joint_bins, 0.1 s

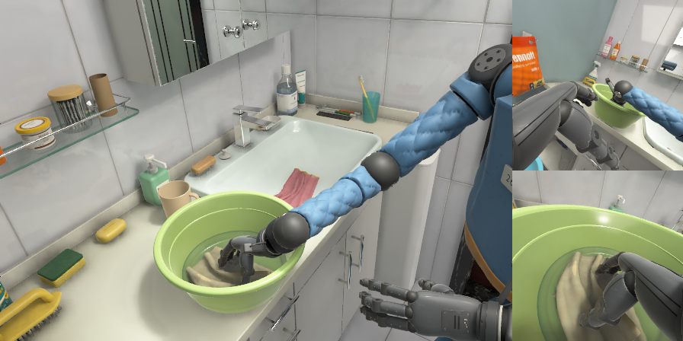R joints 52 5 -45 62 -8 -86 114, 681 -160 851, 39 13 -91, 34 -94 1, 76, tips 17 0 124, 28 92 125, 6 93 125, -17 93 121. L joints -6 21 -20 137 29 -41 53, 403 51 979, 21 -87 -45, -97 -12 -23, 96, tips 17 13 122, 29 -106 124, 6 -107 125, -18 -107 121. Torso joints 374. Camera 669 493 1533, -8 -85 -53, -99 15 -8

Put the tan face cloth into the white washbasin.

128 128 128 128 128 128 128 180 128 129 128 128 127 128 128 127 128 128 127 128 128 128 128 128 128 128 128 255 128 128 128 128 128 128 128 128 128 128 128 128 128
